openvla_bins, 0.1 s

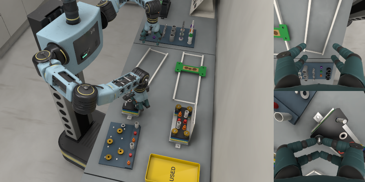R 13 79 1335, 0 66 75, -52 -64 56, 10, tips 19 -13 109, 19 13 109, -19 7 109, -19 -6 109. L 85 -301 1520, -1 66 75, -97 -17 14, 67, tips 19 41 131, 19 -41 131, -19 -41 131, -19 41 131. Base. Camera 1115, 1 -66 -75

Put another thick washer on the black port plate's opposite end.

129 127 127 128 127 127 42 128 126 128 128 130 128 128 130 128 128 126 128 128 128 128 128 128 128 154 128 128 128 128 128 128 128 128 128 128 128 128 128 128 128
